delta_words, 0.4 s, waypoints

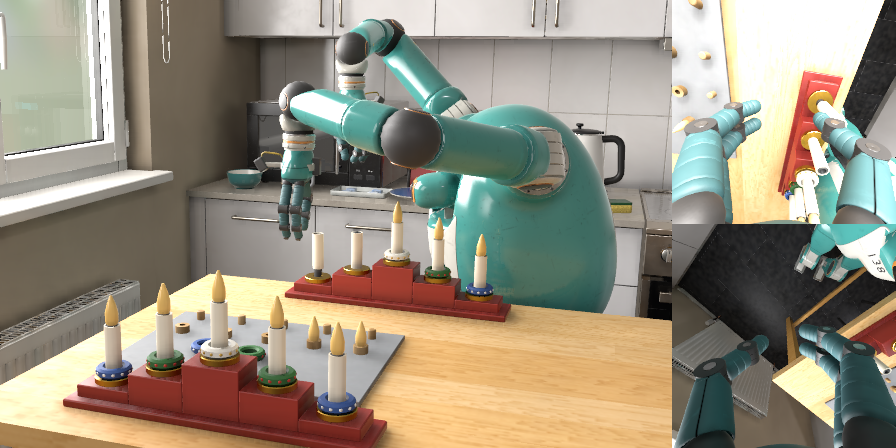R 38 218 1851, 1 100 1, 55 0 -84, 34, tips 0 -26 146, 12 24 146, -12 25 147. L -68 315 1508, -1 100 0, 24 1 97, 58, tips 0 42 145, 12 -33 147, -12 -33 147. Base. Camera 467, 0 20 98, 100 -1 0

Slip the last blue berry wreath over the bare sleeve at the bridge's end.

R right 0 close 1t500501500i500500500m500500500 L left 71 down 14 near 149 tipaway 0 close 2t500495501i500497500m500498500 B500500500
